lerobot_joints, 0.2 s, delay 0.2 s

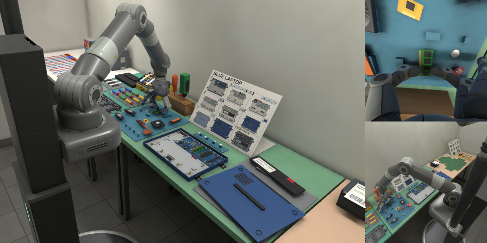R joints -31 56 2 80 -15 51 -74, 605 347 15, 0 0 -100, -8 100 0, 21, tips 0 -24 158, 30 120 160, 0 20 160, -30 118 161. Torso joints 784. Base. Camera -224 -868 737, 56 68 -47, 79 -61 5
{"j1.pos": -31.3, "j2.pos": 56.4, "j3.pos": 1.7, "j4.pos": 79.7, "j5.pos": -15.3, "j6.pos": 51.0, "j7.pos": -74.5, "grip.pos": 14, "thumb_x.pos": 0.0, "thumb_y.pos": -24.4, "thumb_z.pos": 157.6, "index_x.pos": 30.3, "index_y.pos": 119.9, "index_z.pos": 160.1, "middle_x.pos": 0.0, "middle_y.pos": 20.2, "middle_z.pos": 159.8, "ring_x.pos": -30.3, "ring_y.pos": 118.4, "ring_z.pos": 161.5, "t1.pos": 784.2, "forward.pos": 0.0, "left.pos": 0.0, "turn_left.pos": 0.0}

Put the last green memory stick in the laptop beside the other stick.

{"j1.pos": -31.6, "j2.pos": 53.2, "j3.pos": 0.1, "j4.pos": 83.3, "j5.pos": -13.2, "j6.pos": 50.6, "j7.pos": -70.7, "grip.pos": 5, "thumb_x.pos": 0.0, "thumb_y.pos": -21.7, "thumb_z.pos": 156.3, "index_x.pos": 30.3, "index_y.pos": 120.4, "index_z.pos": 159.8, "middle_x.pos": 0.0, "middle_y.pos": 15.3, "middle_z.pos": 157.7, "ring_x.pos": -30.3, "ring_y.pos": 117.6, "ring_z.pos": 161.7, "t1.pos": 784.1, "forward.pos": 0.1, "left.pos": 0.0, "turn_left.pos": 0.0}
